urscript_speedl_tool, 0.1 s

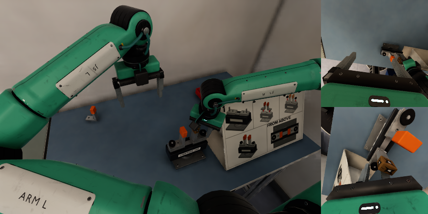R 160 525 395, 4 100 7, -87 0 50, 30. L -64 331 383, 1 100 0, 93 -1 36, 110. Base. Camera 648, -1 70 72, 100 2 0

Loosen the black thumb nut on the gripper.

speedl(in_tool([0.000, 0.000, 0.000, 0.03, 0.00, 0.34]), a=5) # right
rq_move(163) # right
speedl(in_tool([0.000, 0.000, 0.000, 0.00, 0.00, 0.00]), a=5) # left
rq_move(0) # left
set_base([0.000, 0.000, 0.00])
